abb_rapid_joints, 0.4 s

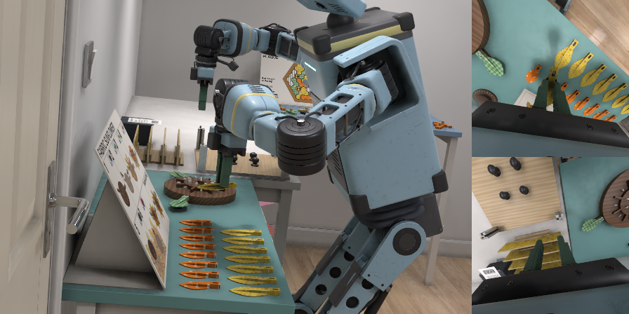R joints 122 73 -98 121 -86 91 -132, 404 -355 202, 0 0 -100, 1 100 0, 28. L joints 80 54 -65 131 75 -100 94, 365 227 124, 1 0 -100, -38 93 0, 12. Torso joints 450. Base. Camera 513 1969 587, -10 -97 -22, -99 7 11
T_ROB_R: MoveAbsJ [122.1,72.8,-97.8,120.5,-86.0,90.6,-132.2], vmax, fine, tool0;
T_ROB_R: g_MoveTo 28.5;
T_ROB_L: MoveAbsJ [79.7,54.2,-64.9,131.3,74.9,-100.5,93.9], vmax, fine, tool0;
T_ROB_L: g_MoveTo 11.5;
Set_torso [449.7];
Set_base [0.0,0.0,0.0];

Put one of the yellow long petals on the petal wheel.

T_ROB_L: MoveAbsJ [82.4,53.2,-67.2,130.6,75.9,-99.9,93.2], vmax, fine, tool0;
T_ROB_L: g_MoveTo 6.4;
Set_base [0.0,0.1,0.0];
